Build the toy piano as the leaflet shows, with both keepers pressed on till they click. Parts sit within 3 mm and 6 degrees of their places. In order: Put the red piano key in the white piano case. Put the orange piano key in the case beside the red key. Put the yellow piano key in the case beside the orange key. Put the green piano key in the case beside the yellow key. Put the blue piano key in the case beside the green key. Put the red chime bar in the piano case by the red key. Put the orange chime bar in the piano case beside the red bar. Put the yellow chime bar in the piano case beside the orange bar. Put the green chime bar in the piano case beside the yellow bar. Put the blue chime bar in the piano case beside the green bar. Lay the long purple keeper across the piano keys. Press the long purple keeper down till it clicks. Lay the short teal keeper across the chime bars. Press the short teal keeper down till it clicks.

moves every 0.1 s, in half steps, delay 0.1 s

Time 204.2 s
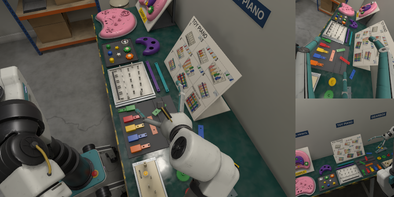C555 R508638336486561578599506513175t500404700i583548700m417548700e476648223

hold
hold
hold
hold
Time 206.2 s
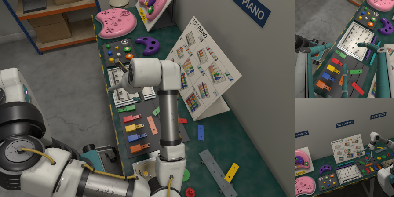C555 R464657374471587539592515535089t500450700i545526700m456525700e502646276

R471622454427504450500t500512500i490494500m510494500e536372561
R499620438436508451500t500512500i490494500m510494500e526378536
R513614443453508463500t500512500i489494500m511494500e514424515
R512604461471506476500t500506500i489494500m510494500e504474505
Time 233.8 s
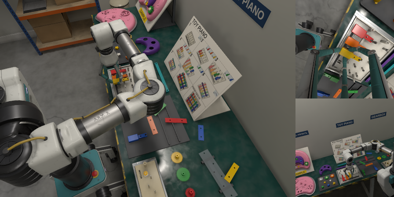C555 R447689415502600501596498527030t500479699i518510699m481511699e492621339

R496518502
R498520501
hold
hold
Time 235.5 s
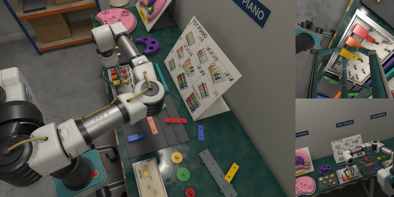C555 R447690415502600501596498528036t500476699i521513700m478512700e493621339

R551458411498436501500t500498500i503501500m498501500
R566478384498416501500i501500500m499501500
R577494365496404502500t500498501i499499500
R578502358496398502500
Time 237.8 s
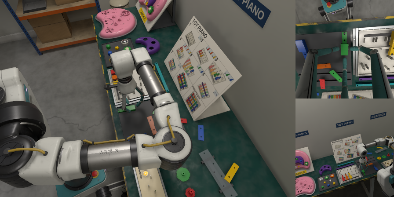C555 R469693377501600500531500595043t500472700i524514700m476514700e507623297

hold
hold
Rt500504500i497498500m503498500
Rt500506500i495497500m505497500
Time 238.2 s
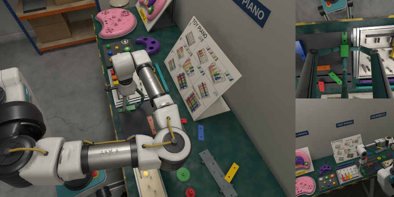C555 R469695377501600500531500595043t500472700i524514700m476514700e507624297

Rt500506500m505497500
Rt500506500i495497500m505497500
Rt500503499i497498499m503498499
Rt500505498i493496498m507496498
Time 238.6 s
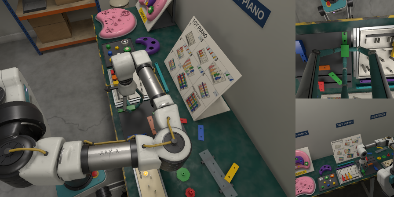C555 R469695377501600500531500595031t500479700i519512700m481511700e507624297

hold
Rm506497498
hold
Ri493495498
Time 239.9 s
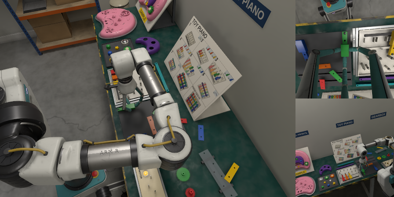C555 R469690377500600500535500594029t500479699i519511699m483510699e507621298

R477456531500592500500
R473480535500610500500
R471490541500620500500
R471496541500622500500
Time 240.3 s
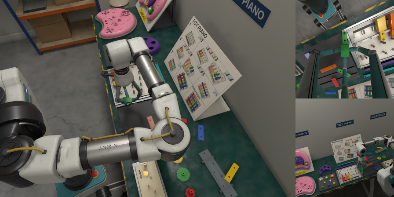C555 R466683382500600500573500569029t500479699i519511699m483510699e506619305

R471498541500624500500e491498542
R470498539502624499500
R468498540502626499500
R468498540502626499500
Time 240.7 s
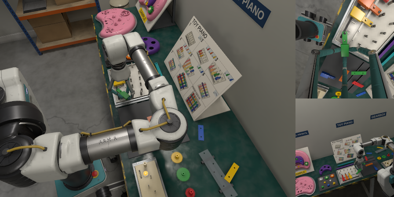C555 R462683387500600499598500519029t500479699i519511699m483510699e505618310

R469498542502624499500
R471498541502624499500
R471498541502624499500
R470498539500626500500
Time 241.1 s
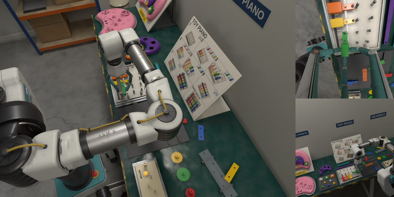C555 R458683394500600500586500448029t500479699i519511699m483510699e502618319

R470498539500626500500
R468498540500624500500
R469500542502624499500
R472502538502616499500
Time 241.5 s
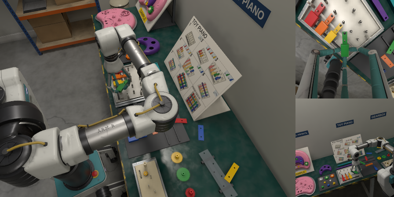C555 R453683400500600500536500407029t500479699i519511699m483510699e499619326

R474508534502606499500
R481520525500580500500
R484528517500554500500
R491526509500530500500
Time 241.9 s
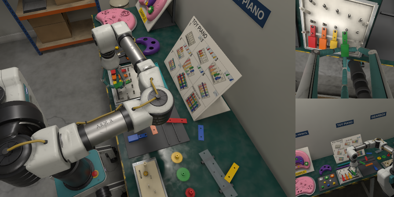C555 R450684405500600500485500401029t500479699i519511699m483510699e497621331

hold
hold
hold
hold
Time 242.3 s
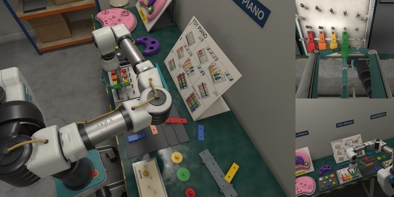C555 R449687405500600500475500403029t500479699i519511699m483510699e497622331

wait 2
R496502502500502500500
R496504502502504499500
R497506504
R496508502
R498512501500502500500
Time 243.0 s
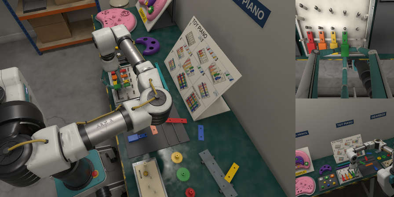C555 R449688406500600501474501403029t500479699i519511699m483510699e497622331

R498516501
R498518501
R498518501i493494498m505498499
hold
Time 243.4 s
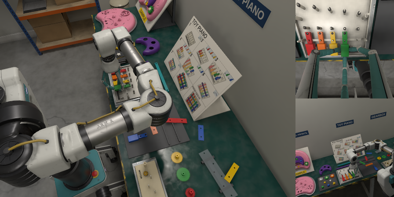C555 R449691406500600501473501404029t500479699i519511699m483510699e497624331

R498508501
hold
Rt500503499i496496499m502498499
R496500502m503498499
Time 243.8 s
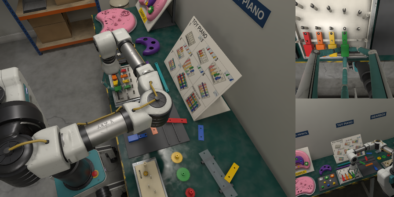C555 R449692405500600501473501404029t500480699i519511699m483511699e497624330

Rt500504499i495496499m504497499
Rt500503499i496497499m503498499
Rt500501500i498499500m501499500
Rt500499500i501500500m499500500
Rt500498500i501501500m499501500
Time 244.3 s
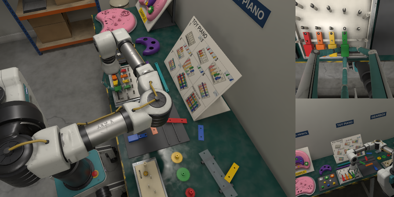C555 R449692405500600501473501404030t500479699i519511699m482511700e497624331

Rt500497500i502501500m498501500
Rm498501500
Ri501500500
Rt500496501
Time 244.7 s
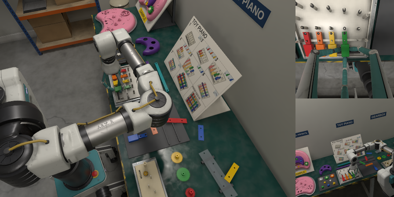C555 R449692405500600501473501404033t500479699i522513700m480512700e497624331

R496496502
R498482501t500495501
R500468496t500493501i502501500m498501500
R508460470t500491501m497502500
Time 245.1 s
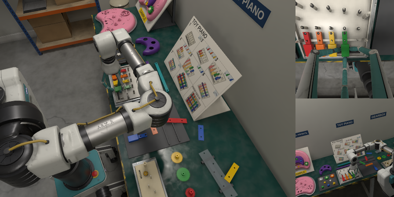C555 R449691405500600501473501404036t500476699i522513700m479512700e497624331

R517462434t500495500
R531474394t500499500m498501500
R540486366498498501500t500502500
R546496350
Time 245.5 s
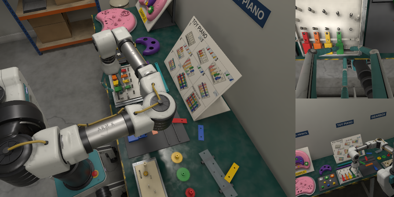C555 R452686396500600501473501404044t500470700i524514700m476514700e502622319

R547500344
R547502342497498499500
R547504342
R546504341
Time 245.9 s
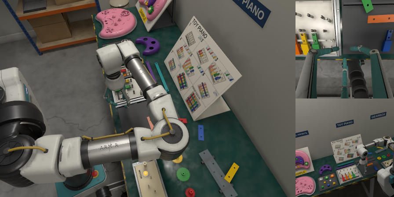C555 R460686372500600501474501403043t500472700i524514700m476514700e507623294

R545504343
R543502353
R537504369496498500500
R529510399e468494369
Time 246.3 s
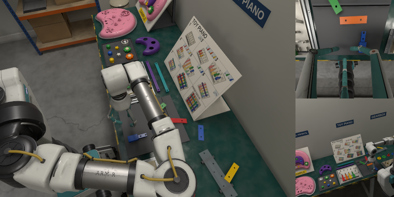C555 R468687348500600501475501403043t500472700i524514700m476514700e505623266

R519514429
R511512462
hold
R499502494
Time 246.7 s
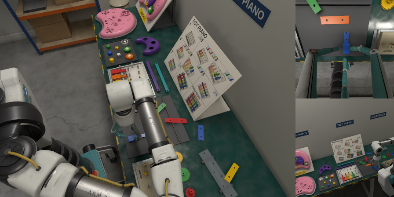C555 R471689337500600499476500403043t500472700i524514700m476514700e502622255

R497500499500500500500
hold
hold
R498510501
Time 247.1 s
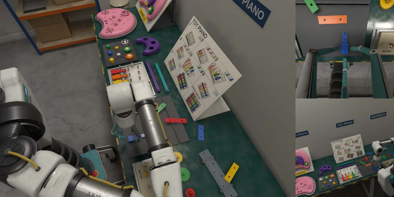C555 R471689337500600499476499403043t500472700i524514700m476514700e502622255

R496522502
R496532502
R496532502
R496522502
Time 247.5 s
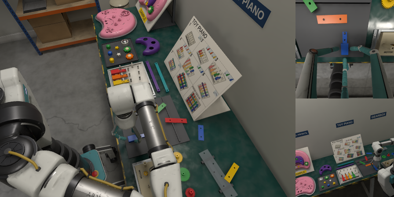C555 R471693337500600499476499403043t500472700i524514700m476514700e501624255

R498512501502500499500
hold
Rt500503500i497499500m503498500
Rt500505500i495497500m505497500
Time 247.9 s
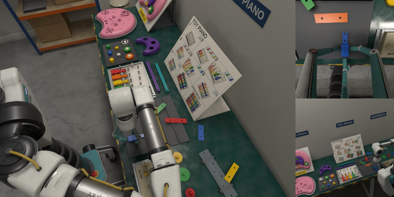C555 R471695337500600500476500403043t500472700i524514700m476514700e501625254

Rt500505500
Rt500505500i496497500m505497500
Rt500501500i499499500m501499500
Rt500505499i494496498m506496498
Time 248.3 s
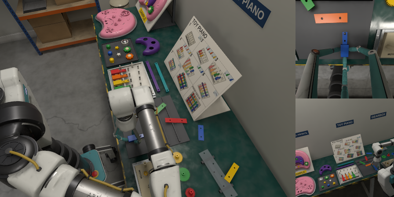C555 R471695337500600500476500403032t500477700i519511700m481511700e501625254

Rt500505498
Rt500506498i492496498m507496498
Rm507496498
Ri493495498
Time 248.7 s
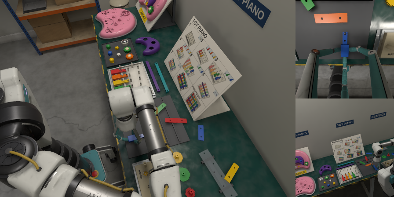C555 R471695337500600500476500403030t500479699i518511699m482511699e501625254

hold
Rm507496498
Rt500506499i493495498
R496494502
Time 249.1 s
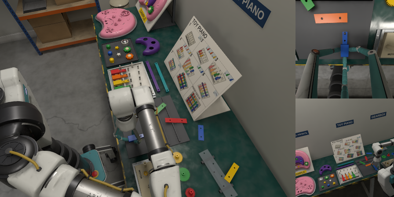C555 R471695337500600500476500403029t500479699i518511699m482511699e501625254

R496482502
R496464502
R494438512
R489420528
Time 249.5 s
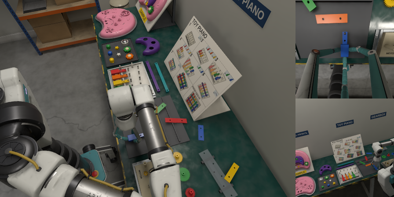C555 R471691337500600500476500403029t500479699i518511700m482511699e501624254

R477422564
R465438599e535472623
R456462630e532480660
R451480648e524486675
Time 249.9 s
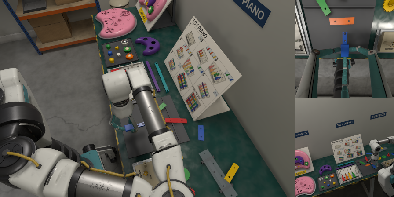C555 R467681349500600500476500403029t500479699i518511700m482511699e506619271

R445490655
R445496657500502500500
R445498657
R445500655
